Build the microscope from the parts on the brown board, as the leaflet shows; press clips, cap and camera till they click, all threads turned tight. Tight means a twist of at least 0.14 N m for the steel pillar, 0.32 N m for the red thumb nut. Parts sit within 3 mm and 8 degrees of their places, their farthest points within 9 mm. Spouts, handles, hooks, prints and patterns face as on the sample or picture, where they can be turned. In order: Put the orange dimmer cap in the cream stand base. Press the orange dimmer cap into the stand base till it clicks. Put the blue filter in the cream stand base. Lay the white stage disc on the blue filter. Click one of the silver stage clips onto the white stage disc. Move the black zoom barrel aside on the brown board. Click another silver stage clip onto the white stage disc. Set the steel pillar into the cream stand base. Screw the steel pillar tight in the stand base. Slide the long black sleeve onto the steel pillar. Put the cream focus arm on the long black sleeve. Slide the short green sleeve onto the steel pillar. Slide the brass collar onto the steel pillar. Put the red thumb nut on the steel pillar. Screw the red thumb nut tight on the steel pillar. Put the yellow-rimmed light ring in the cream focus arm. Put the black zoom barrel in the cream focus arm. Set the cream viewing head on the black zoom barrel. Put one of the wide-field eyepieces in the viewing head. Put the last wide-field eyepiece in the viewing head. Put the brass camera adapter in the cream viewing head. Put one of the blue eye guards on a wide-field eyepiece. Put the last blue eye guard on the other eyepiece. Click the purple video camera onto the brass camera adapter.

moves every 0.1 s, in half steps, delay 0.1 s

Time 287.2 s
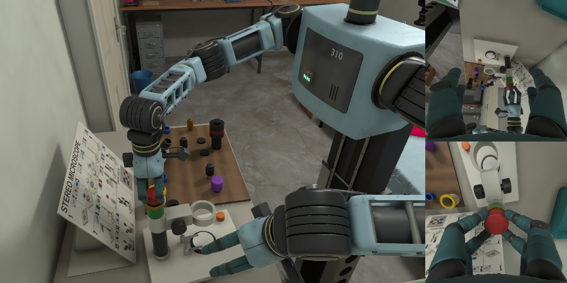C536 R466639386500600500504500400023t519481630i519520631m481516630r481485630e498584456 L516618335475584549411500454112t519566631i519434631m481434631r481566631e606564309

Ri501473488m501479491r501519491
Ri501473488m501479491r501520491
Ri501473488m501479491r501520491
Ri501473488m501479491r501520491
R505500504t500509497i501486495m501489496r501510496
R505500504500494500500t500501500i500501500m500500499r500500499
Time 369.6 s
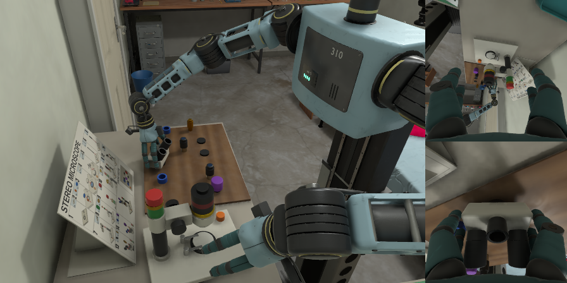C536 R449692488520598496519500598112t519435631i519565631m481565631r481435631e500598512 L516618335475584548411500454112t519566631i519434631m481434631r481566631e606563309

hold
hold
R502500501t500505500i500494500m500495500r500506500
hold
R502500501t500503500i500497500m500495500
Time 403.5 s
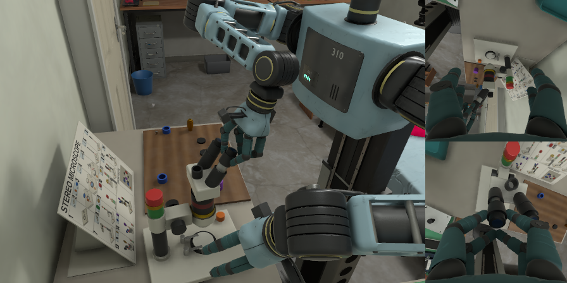C536 R514616394471596500453485587024t518481630i519521631m481505626r481495625e495553461 L516618335475584549411500454112t519566631i519434631m481434631r481566631e606563309

R494510500
R496512500
R496512500
R496512500
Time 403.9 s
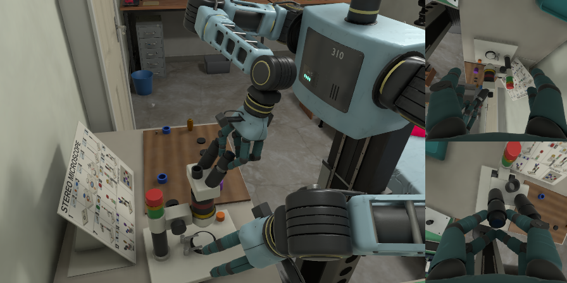C536 R513618393471596500453485587024t518481630i519521631m481505626r481495625e495554461 L516618335475584549411500454112t519566631i519434631m481434631r481566631e606563309

R494510500
hold
hold
hold
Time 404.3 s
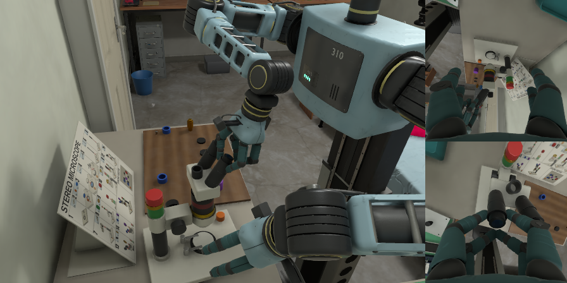C536 R512619393471596500453485587024t518481630i519521631m481505626r481495625e495555461 L516618335475584549411500454112t519566631i519434631m481434631r481566631e606563309

Rt500522491i499462478m500479486r500521486
Rt500507498i500487496m500493497r500507497
Rt500499500i500501500m500501500r500499500
R505496504t500497500i500503500m500503500r500497500
R512480507t500495500i500505500m500506501r500494501
R522464510t500491500i500507499m500515503r500485503
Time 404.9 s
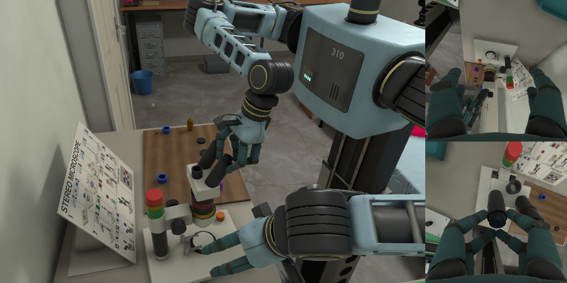C536 R513619393471596500453485587030t518478631i519525632m481508626r481492626e495555461 L516618335475584549411500454112t519566631i519434631m481434631r481566631e606563309

R526452512t500493500i500505499m500516504r500484504
R527454512t500497500i500501499m500514503r500486503
R520466510i500499500m500509502r500491502
Rm500506501r500494501
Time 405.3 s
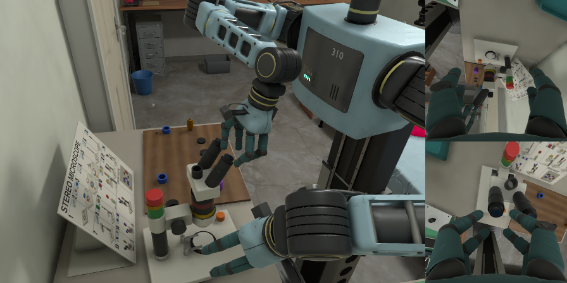C536 R516612394470596500453485587042t518471631i519529631m481523630r481477630e496551461 L516618335475584549411500454112t519566631i519434631m481434631r481566631e606563309

hold
hold
hold
hold
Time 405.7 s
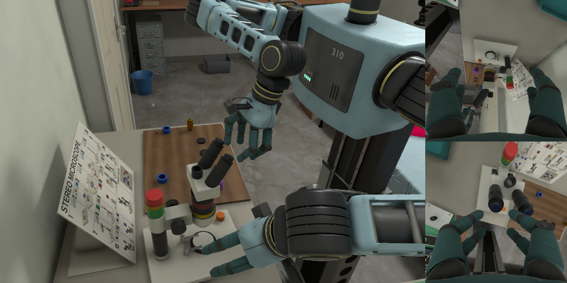C536 R517611395471596500453485587040t518472631i519528631m481527631r481473631e496551461 L516618335475584549411500454112t519566631i519434631m481434631r481566631e606563309

R498474510498504499500t501503500i500495500m500496500r500504500
R492452521495510496500t501509498i500486497m500486497r500513497
R476444553492518493500t500504499i500493498m500494499r500506499
R461456588488524491500t500498501i500503501m500503501r500497501
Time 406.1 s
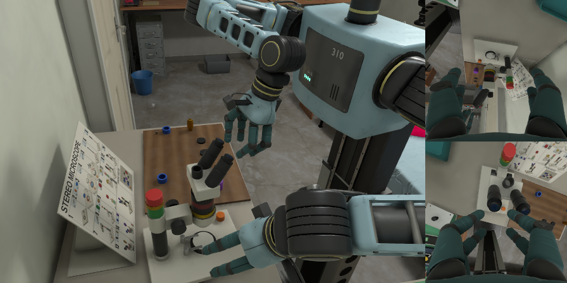C536 R516606396472596499455487589028t519477630i519521630m481521630r481479630e495549466 L516618335475584549411500454112t519566631i519434631m481434631r481566631e606563309

R448484615489528489500i500507502
R442512628489530489500t500497501i500506501
R443538630490532488500
R444550626490532488500
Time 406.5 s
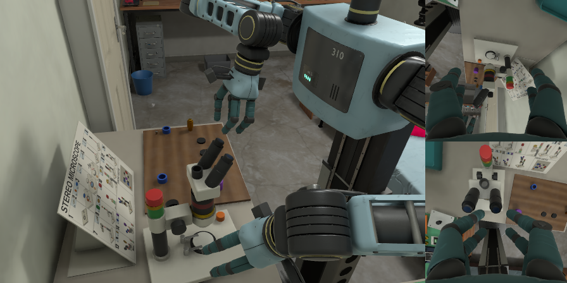C536 R508604414477597496469496595036t519474631i519526631m481526631r481474631e490552490 L516618335475584549411500454112t519566631i519434631m481434631r481566631e606563309

R445558625490532488500
R447560625492532488500
R449562626492532488500
R452562629492532486500
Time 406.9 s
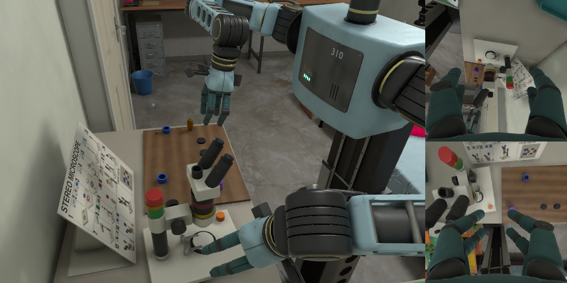C536 R498613435484598493488505599037t519474631i519526631m481526631r481474631e495561517 L516618335475584549411500454112t519566631i519434631m481434631r481566631e606563309

R454562628492532486500
R458562630494532487500
R463560629494532487500
R467560629494532487500
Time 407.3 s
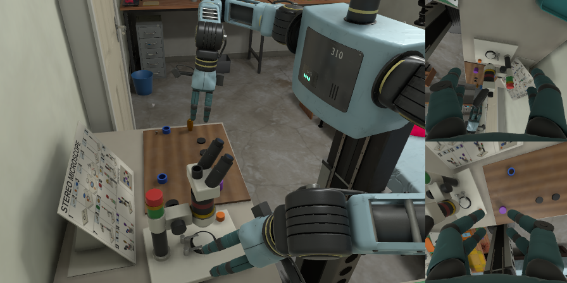C536 R490624456490599491507510599037t519474631i519526631m481526631r481474631e511568538 L516618335475584549411500454112t519566631i519434631m481434631r481566631e606563309

R469560629494532487500
R473560631496532488500
R476560632496532488500
R480560633497532486500
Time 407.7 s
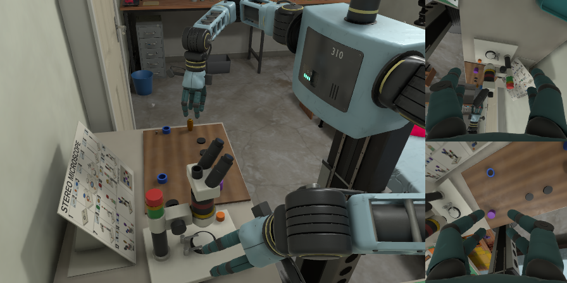C536 R485634477496599488526512596037t519474631i519526631m481526631r481474631e528570550 L516618335475584549411500454112t519566631i519434631m481434631r481566631e606563309

R483560632497532486500e569502526
R486560634497532486500e559504520 Le499506497
R491560633497532486500
R493560634497532486500
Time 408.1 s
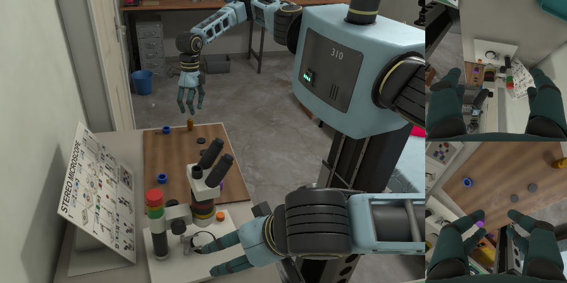C536 R482645500503599485544512589037t519474631i519526631m481526631r481474631e540570554 L516618335475584548411500454112t519566631i519434631m481434631r481566631e606564309

R493564632499532485500
R494566630499532485500
R494570626501532485500
R494578619501532485500
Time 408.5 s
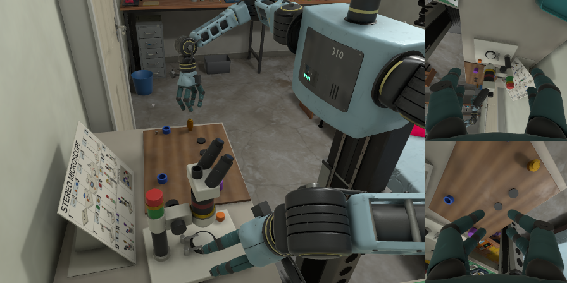C536 R480656522509598482561509579037t519474631i519526631m481526631r481474631e541569554 L516618335475584548411500454112t519566631i519434631m481434631r481566631e606564309

R494584607501530485500
R496588590501528485500
R497580565502522488500
R497568542503516493500
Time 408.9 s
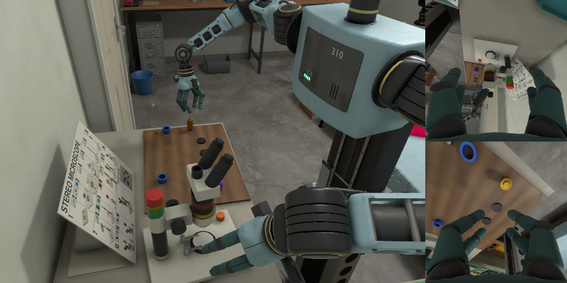C536 R480670540515597479574503567037t519474631i519526631m481526631r481474631e532572551 L516618335475584548411500453112t519566631i519434631m481434631r481566631e606564309

R499552521
R503538510503504499500
R503522503
hold
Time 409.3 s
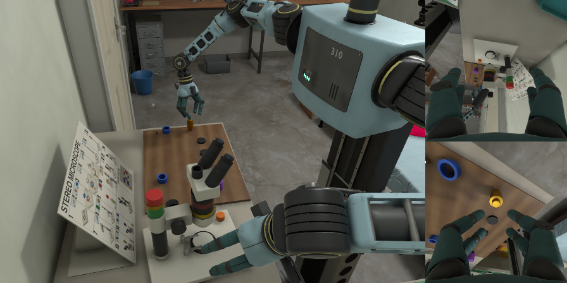C536 R479679544517596479578500563037t519474631i519526631m481526631r481474631e526574549 L515618335475584548411500454112t519566631i519434631m481434631r481566631e606564309

hold
hold
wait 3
R502498494
hold
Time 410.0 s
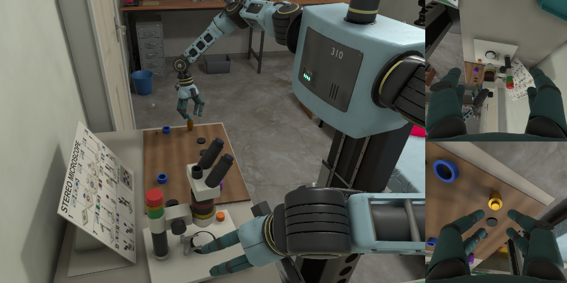C536 R479680544516597480578500563037t519474631i519526631m481526631r481474631e526574548 L516618335475584548411500454112t519566631i519434631m481434631r481566631e606564309

hold
hold
hold
R503514499
R503528499
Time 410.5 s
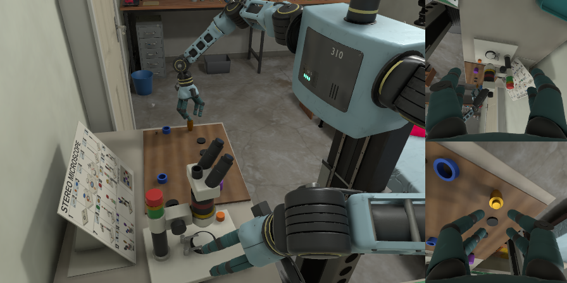C536 R479680543516597480578500563037t519474631i519526631m481526631r481474631e526574548 L516618335475584548411500454112t519566631i519434631m481434631r481566631e606564309

R501538498
R500540500
R502534501
R502528501
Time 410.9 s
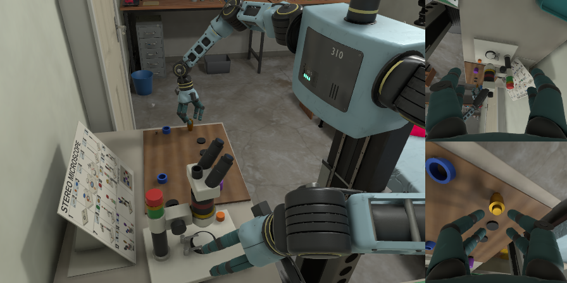C536 R479686543517596480578500563037t519474631i519526631m481526631r481474631e522577545 L516618335475584548411500454112t519566631i519434631m481434631r481566631e606564309

hold
R502508501
hold
R503500499
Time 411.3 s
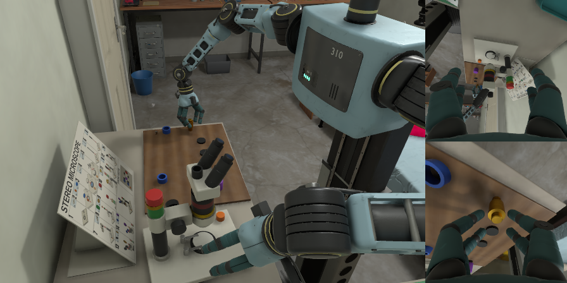C536 R479689543516597480578500563037t519474631i519526631m481526631r481474631e520579545 L516618335475584548411500454112t519566631i519434631m481434631r481566631e606564309

hold
hold
Rt500512500i500489500m500487500r500512500
R503500499
Rt500513500i500488501m500487500r500513500
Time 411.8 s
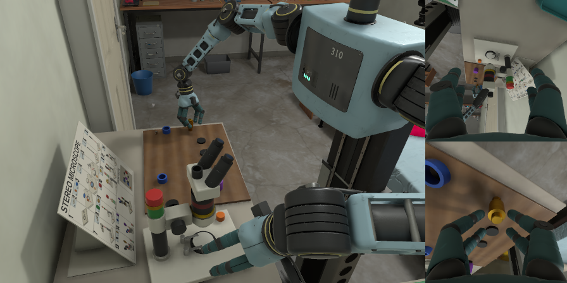C536 R479689543516597480578500563027t519479631i519522631m481521632r481478631e520579545 L516618335475584548411500454112t519566631i519434631m481434631r481566631e606564309

Rt500500499i500501500r500506500
Rt500499499m500495500r500505500
R502502501t500515494i500477491m500482492r500517492
Rt500528487i500460478m500467478r500533478
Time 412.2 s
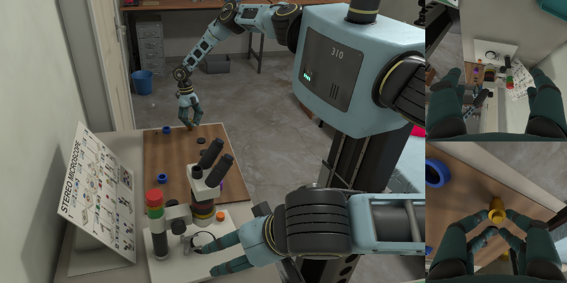C536 R479689543516597480578500563025t519481631i519522632m481511631r481488631e520579544 L516618335475584548411500454112t519566631i519434631m481434631r481566631e606564309

Rt500535479i500451465m500461465r500539466
Rm500465469r500535470
Rt500532481
R503492499i500452465
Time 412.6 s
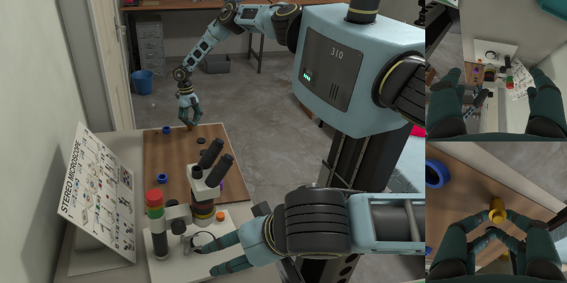C536 R479689543516597480578500563019t519485630i519520631m481504628r481495628e520579544 L516618335475584548411500454112t519566631i519434631m481434631r481566631e606564309

R501480498
R499458491499496502500
R499434480499486504500
R498414459499470508500
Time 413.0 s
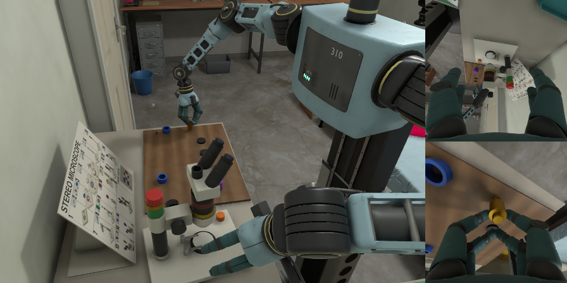C536 R479685542516597480577500563019t519485630i519520631m481504628r481495628e524576547 L515618335475584548411500454112t519566631i519434631m481434631r481566631e606564309

R495402434499452515500
R492400412499438519500
R488404395499430519500
R485414386500426517500
